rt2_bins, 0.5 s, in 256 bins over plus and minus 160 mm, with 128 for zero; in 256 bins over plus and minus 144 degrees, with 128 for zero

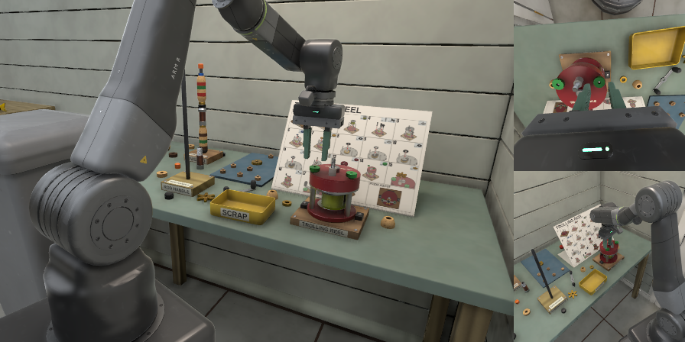R 589 -13 176, 0 0 -100, -31 95 0, 32. Base. Camera -113 -454 417, 70 63 -33, 67 -74 2

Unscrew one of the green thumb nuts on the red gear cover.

0 128 128 107 128 128 128 254 128 128 128
